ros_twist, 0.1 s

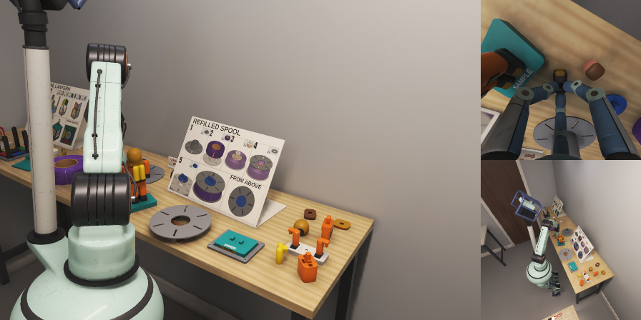R 243 466 889, 1 1 -100, -8 100 1, 11, tips 0 -13 147, 12 6 148, -12 7 148. Base. Camera -342 -753 1550, 65 65 -39, 71 -70 1

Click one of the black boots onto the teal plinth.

twist: {linear: {x: 0.000, y: 0.000, z: 0.000}, angular: {x: 0.00, y: 0.00, z: 0.00}}
gripper: {position: 0.000}
thumb: {thumb_x: 0.000, thumb_y: 0.000, thumb_z: 0.000}
index: {index_x: 0.000, index_y: 0.000, index_z: 0.000}
middle: {middle_x: 0.000, middle_y: 0.000, middle_z: 0.000}
cmd_vel: {linear: {x: 0.000, y: 0.000}, angular: {z: 0.00}}
